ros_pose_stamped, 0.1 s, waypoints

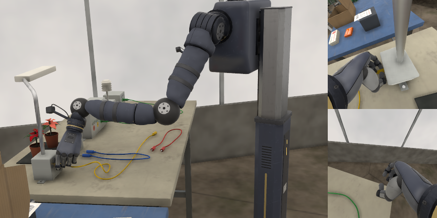R 550 -440 133, 41 16 -90, 36 -93 0, 13, tips 17 27 106, 17 67 108, 6 43 74, -10 40 66, -21 39 59. L 450 625 29, 33 3 -95, 49 -86 14, 0, tips 15 -36 105, 19 -57 108, 6 -45 63, -11 -43 56, -22 -41 51. Base. Camera -532 1480 571, 52 -81 -27, -85 -52 -4
right_pose: {position: {x: 0.5503, y: -0.4405, z: 0.1333}, orientation: {x: -0.957, y: -0.179, z: -0.223, w: 0.042}}
right_gripper: {position: 0.0127}
right_thumb: {thumb_x: 0.0168, thumb_y: 0.0273, thumb_z: 0.1061}
right_index: {index_x: 0.0175, index_y: 0.0669, index_z: 0.1077}
right_middle: {middle_x: 0.0063, middle_y: 0.0431, middle_z: 0.0740}
right_ring: {ring_x: -0.0099, ring_y: 0.0404, ring_z: 0.0659}
right_little: {little_x: -0.0215, little_y: 0.0391, little_z: 0.0594}
left_pose: {position: {x: 0.4498, y: 0.6249, z: 0.0293}, orientation: {x: 0.951, y: 0.261, z: 0.163, w: 0.028}}
left_gripper: {position: 0.0000}
left_thumb: {thumb_x: 0.0148, thumb_y: -0.0362, thumb_z: 0.1051}
left_index: {index_x: 0.0185, index_y: -0.0566, index_z: 0.1075}
left_middle: {middle_x: 0.0065, middle_y: -0.0448, middle_z: 0.0628}
left_ring: {ring_x: -0.0106, ring_y: -0.0427, ring_z: 0.0564}
left_little: {little_x: -0.0219, little_y: -0.0415, little_z: 0.0511}
base: {forward: 0.0000, left: 0.0000, turn_left: 0.000}

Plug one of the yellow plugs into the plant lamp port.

right_pose: {position: {x: 0.5528, y: -0.4395, z: 0.1322}, orientation: {x: -0.958, y: -0.177, z: -0.222, w: 0.044}}
right_gripper: {position: 0.0141}
right_thumb: {thumb_x: 0.0162, thumb_y: 0.0272, thumb_z: 0.1059}
right_index: {index_x: 0.0172, index_y: 0.0674, index_z: 0.1077}
right_middle: {middle_x: 0.0063, middle_y: 0.0432, middle_z: 0.0742}
right_little: {little_x: -0.0209, little_y: 0.0393, little_z: 0.0588}
left_pose: {position: {x: 0.4642, y: 0.6296, z: 0.0314}, orientation: {x: 0.951, y: 0.260, z: 0.168, w: 0.026}}
left_thumb: {thumb_x: 0.0210, thumb_y: -0.0609, thumb_z: 0.0874}
left_index: {index_x: 0.0245, index_y: -0.0323, index_z: 0.0886}
left_middle: {middle_x: 0.0065, middle_y: -0.0446, middle_z: 0.0629}
left_ring: {ring_x: -0.0098, ring_y: -0.0429, ring_z: 0.0570}
left_little: {little_x: -0.0210, little_y: -0.0406, little_z: 0.0519}
base: {forward: 0.0002, left: 0.0000, turn_left: 0.000}
